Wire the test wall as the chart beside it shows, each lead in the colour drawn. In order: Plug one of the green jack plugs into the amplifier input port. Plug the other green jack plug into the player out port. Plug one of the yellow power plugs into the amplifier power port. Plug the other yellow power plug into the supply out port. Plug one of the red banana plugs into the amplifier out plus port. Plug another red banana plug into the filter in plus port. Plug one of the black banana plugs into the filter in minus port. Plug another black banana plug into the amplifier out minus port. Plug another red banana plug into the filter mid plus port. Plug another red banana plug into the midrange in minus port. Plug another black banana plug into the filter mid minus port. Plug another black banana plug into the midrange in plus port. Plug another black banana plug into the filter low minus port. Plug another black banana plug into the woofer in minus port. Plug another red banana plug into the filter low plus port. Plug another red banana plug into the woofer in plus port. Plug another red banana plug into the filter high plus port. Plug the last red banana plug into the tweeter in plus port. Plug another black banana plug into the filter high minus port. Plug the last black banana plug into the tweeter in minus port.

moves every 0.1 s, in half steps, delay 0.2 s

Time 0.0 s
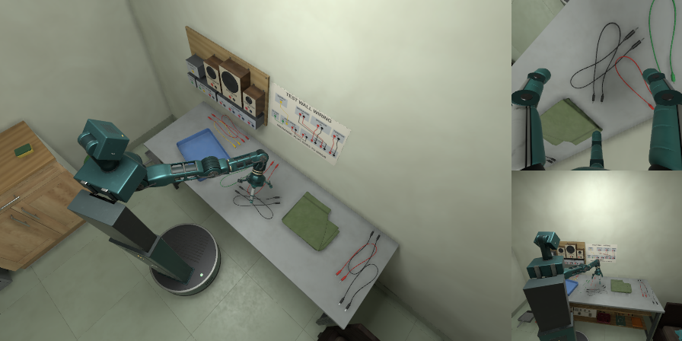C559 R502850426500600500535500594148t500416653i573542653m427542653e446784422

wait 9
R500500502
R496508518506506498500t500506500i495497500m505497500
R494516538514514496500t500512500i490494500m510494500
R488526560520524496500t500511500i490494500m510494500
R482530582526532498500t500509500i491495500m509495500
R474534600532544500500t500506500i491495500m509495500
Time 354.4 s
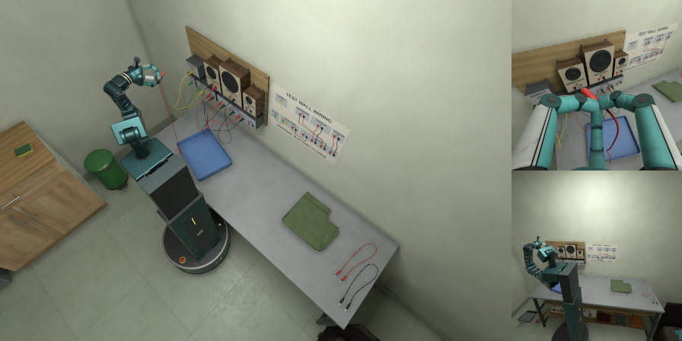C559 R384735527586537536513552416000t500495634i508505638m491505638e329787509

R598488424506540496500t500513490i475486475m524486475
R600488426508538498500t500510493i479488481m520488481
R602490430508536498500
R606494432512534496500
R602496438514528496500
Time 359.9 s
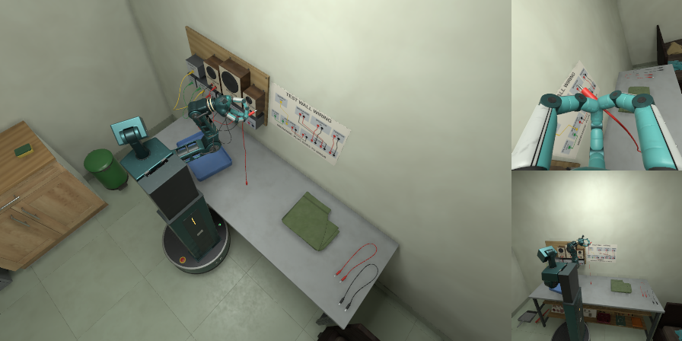C559 R493731457593529477463581455000t500495634i508505639m491505638e441794467

hold
hold
hold
hold
hold
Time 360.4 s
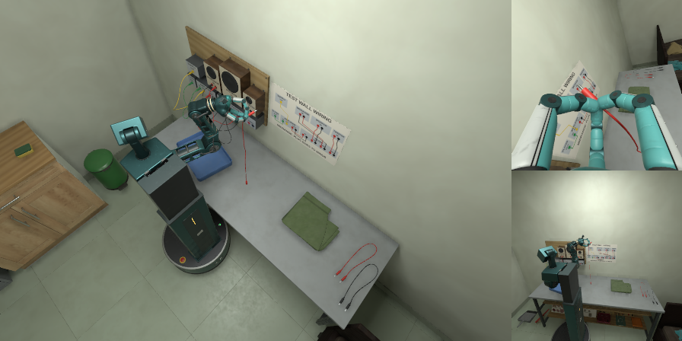C559 R493731457593529477463581455000t500495634i508505639m491505638e441794467

hold
hold
hold
hold
hold
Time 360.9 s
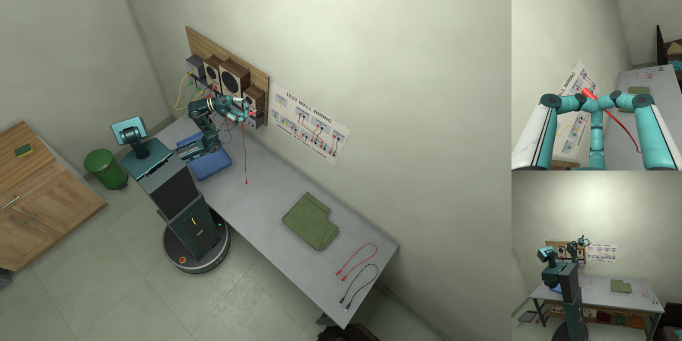C559 R493731457593529477463581455000t500495634i508505639m491505638e441794467

hold
hold
hold
hold
hold
hold
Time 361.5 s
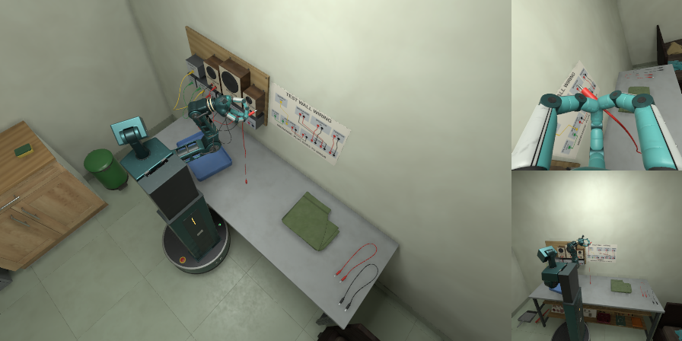C559 R493731457593529477463581455000t500495634i508505639m491505638e441794467

R504512494498498494500
R508526488496496488500
R512544484494496484500
R514560484494496482500
R510578492494498480500
R504588508494500482500
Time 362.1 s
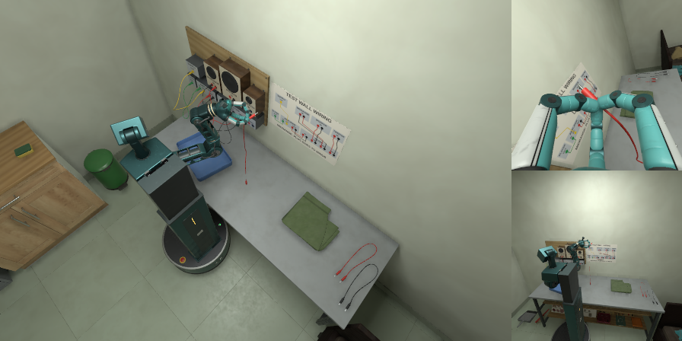C559 R494736455595521478470583452000t500495634i508505639m491505638e443803463

R488582546498502486500t500514489i474485473m525486474
R470568584500502492500t500515488i474485472m526485472
R460560606504502494500
R458558608506504494500
R454560604506502492500t500514489i475485474m525486474
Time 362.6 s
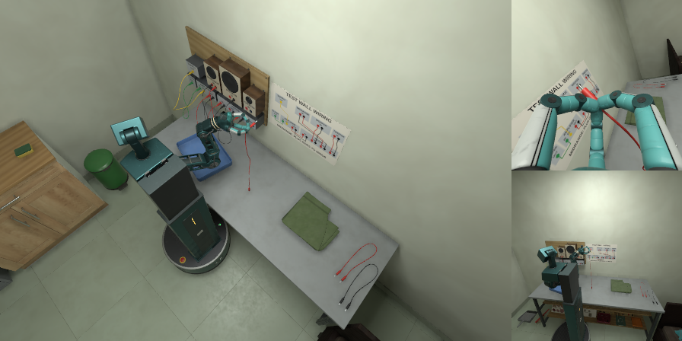C559 R493756463597507478482584449000t500495634i508505639m491505639e434833467

R446562600504500488500t500510492i479488480m521488480
R438562594500498486500
R434562592498494486500t500511492i478487479m521488479
R432568584498488492500t500510492i479488480m520488480
R434576576500482502500
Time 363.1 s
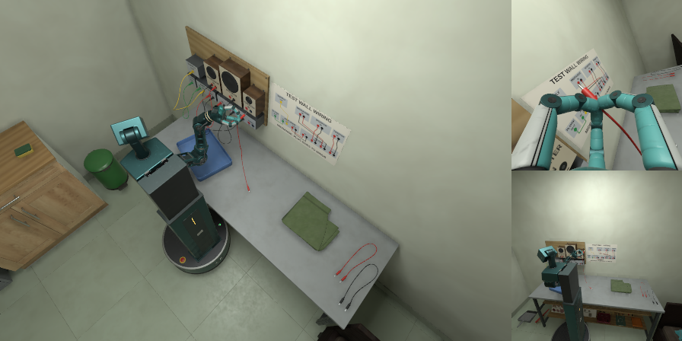C559 R480772490597499478490588453000t500495634i508505639m491505639e409851482

R436584564504476512500
R438586560506472516500t500511491i478487479m521488479
R430572566504468510500t500513490i476486476m523487476
R420554574500464498500t500514488i474485473m525486473
R412538578496462490500
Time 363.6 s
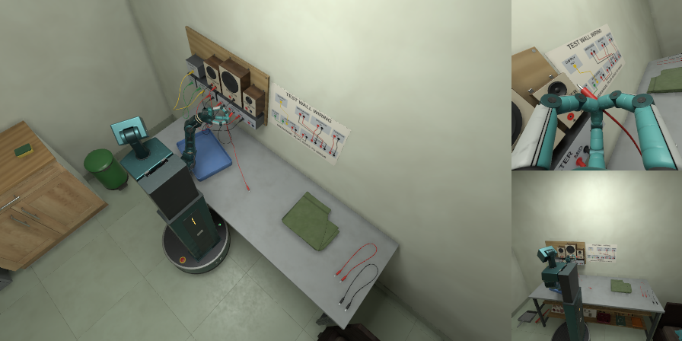C559 R462792511600502496496588453000t500495634i508505639m491505639e389866479

R410534580492464488500t500515487i473485471m526485471
R424544580488468498500
R446562578484474516500
R480578564478484538500
R508584548472494554500
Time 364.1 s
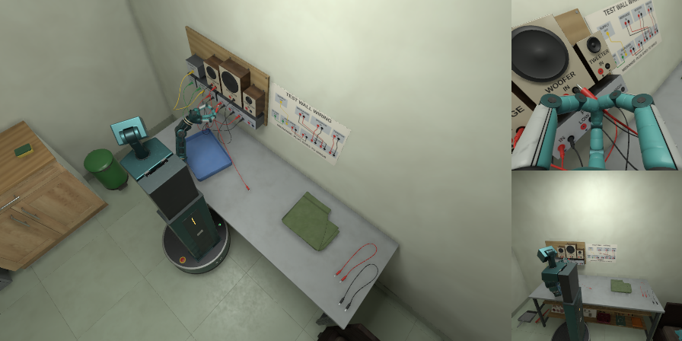C559 R440804532596499527515586451000t500495634i508505639m491505639e376874471

R516584532468500560500
R514576524466502560500
R514562524466502554500
R518546526468500546500
R526526530480500528500
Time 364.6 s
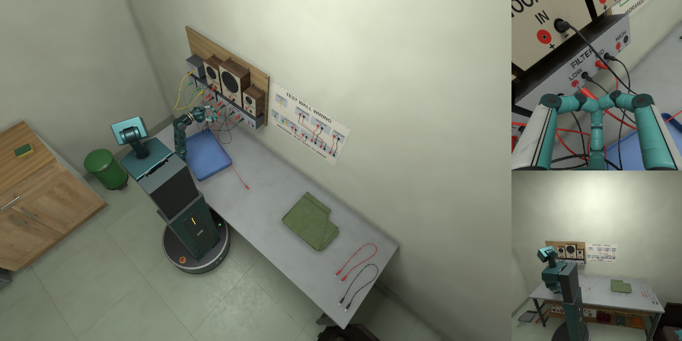C559 R439827544584547527483570431000t500495634i508505639m491505639e378868481

R530508532
R520500520500500502500
Rt500514489i475485474m525486474
R500498500t500512490i477486476m523487477
Rt500510492i479488480m520488480
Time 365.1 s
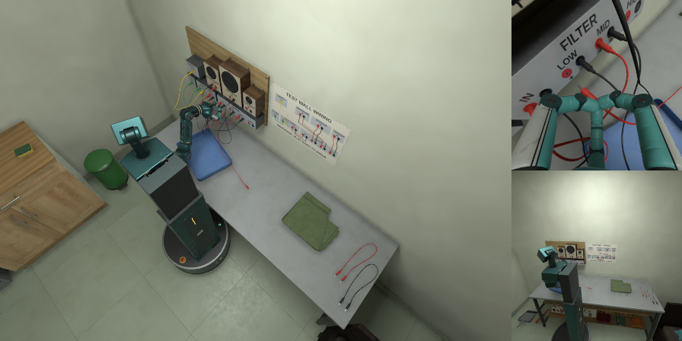C559 R445835551571568517468553422000t500495634i508505639m491505639e385858490

hold
hold
hold
hold
R506502508
R514504514500500502500
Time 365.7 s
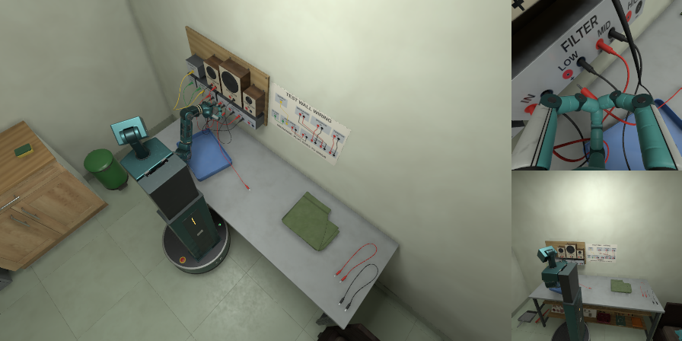C559 R445834551571568518469554422000t500495634i508505639m491505639e385858490

R518502516498500502500
R516500516
R512500514
R512502512
R510500512
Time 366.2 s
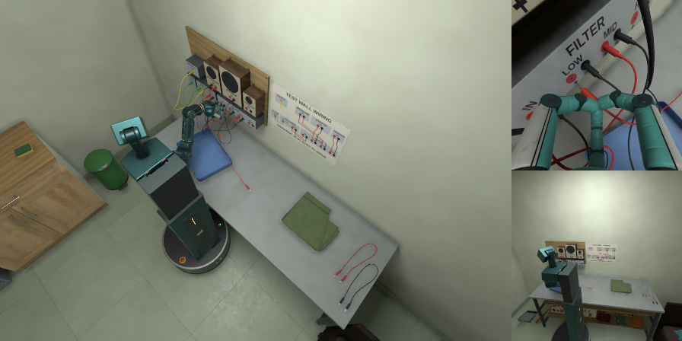C559 R448835555571569517468553421000t500495634i508505639m491505639e386856492

R510500510
R508498508
R506500508
R504500506
R502500502
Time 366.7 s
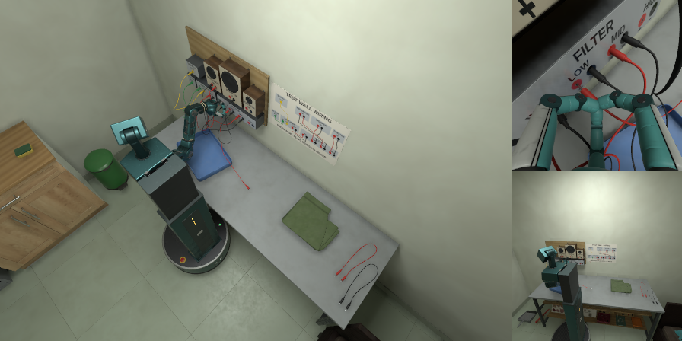C559 R451835558571569517468553421000t500495634i508505639m491505639e388854493

Rt500512490i477487477m522487477
Rt500514489i475486474m524486475
Rt500515487i473485471m526485471
R502498506
R504498510
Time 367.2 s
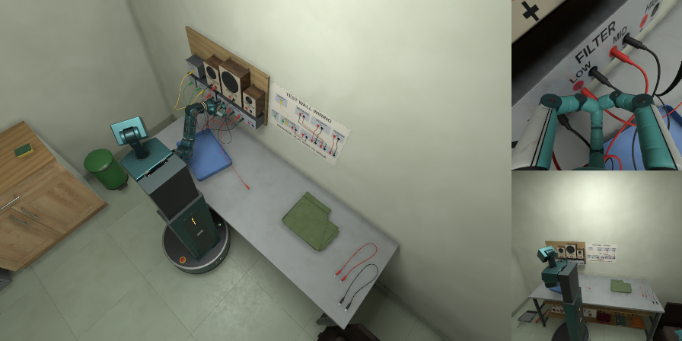C559 R451835558571569517468553421000t500495634i508505639m491505639e388854493

R510498516
R516500520
R516500518
R516502518
R514504516m526485472
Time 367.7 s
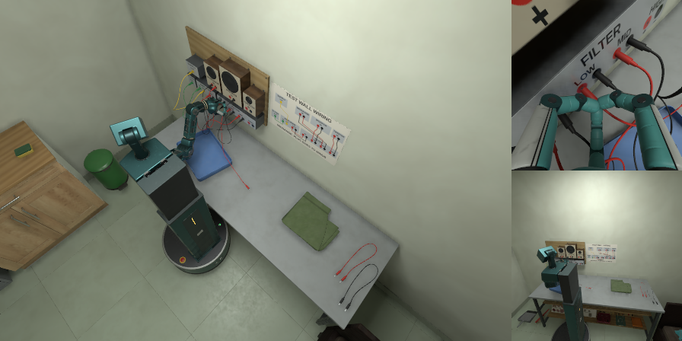C559 R452834560571569517468553421000t500495634i508505639m491505639e389852494

hold
hold
R506502506
R502502502
R498502498
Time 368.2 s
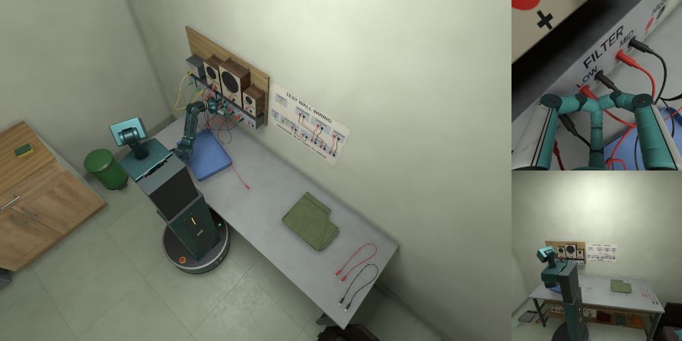C559 R453834560571569517468553421000t500495634i509505639m491505639e389851495

R496502496
hold
R496500496
hold
Rm526485471
hold
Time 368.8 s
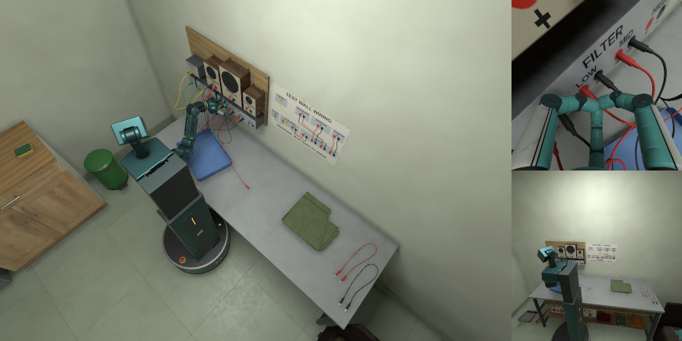C559 R453835560571568518468553421000t500495634i508505639m491505639e389852494

Ri474485472m526485472
R496500498t500507493i481489481m518490481
R498498500t500495499i497498492m503498492
R496496500t500487502i507504497m493504497
R492492498t500487503i509505498m491505498
R480484494i509505501m491505501
R470474492i504503501m496502501
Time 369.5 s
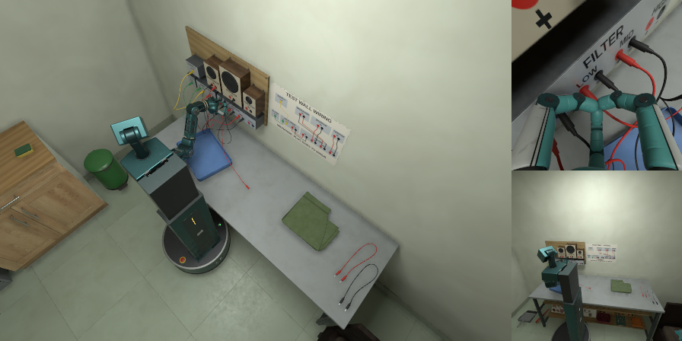C559 R453834560571569517468553421005t500490634i509505636m490506636e389852494

R456456486498500500500
R444444472492500496500i499500500
R442448440476498486500
R452460408458498478500
R468474390448496474500
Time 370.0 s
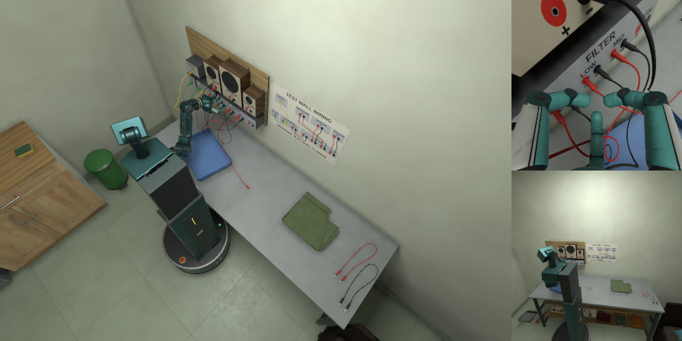C559 R444825557571568516469552420022t500481637i517510636m483510636e385850497

R484484384442494474500
R502492386440494474500
R516496390438494476500
R534500390436494478500
R552502392434496478500
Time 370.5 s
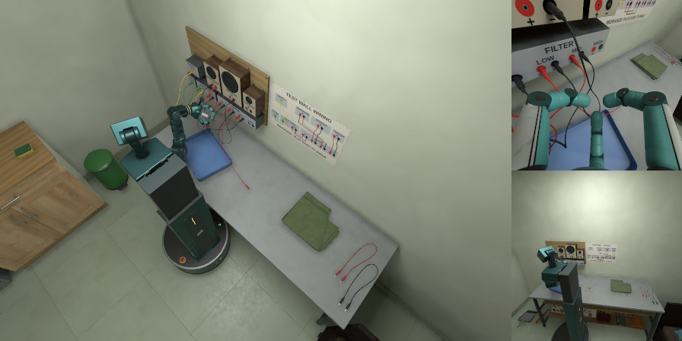C559 R437818529585552494482517403022t500481637i516509636m483510636e379854495

R570504396434498480500
R578504402436500482500
R582506406436500486500
R582508410434500488500
R578512416434498492500
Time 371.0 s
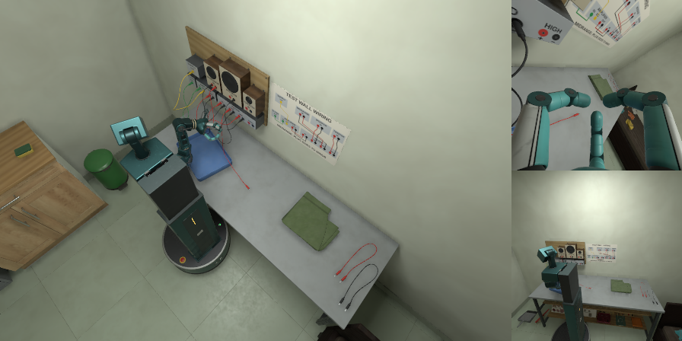C559 R451818501594524475485464408022t500481637i516509636m483510636e388862485

R570516424434496494500
R558518434432492498500
R548522444432490502500
R540526452432488506500
R536530460434486508500
